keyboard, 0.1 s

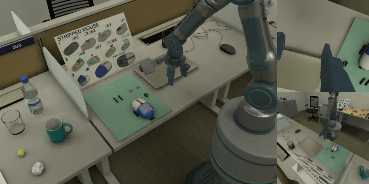R 140 893 1012, -2 100 2, -80 0 -60, 75. Base. Camera 981, -2 69 73, 100 3 0

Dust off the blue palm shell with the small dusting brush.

> d1 r2 w8 e1
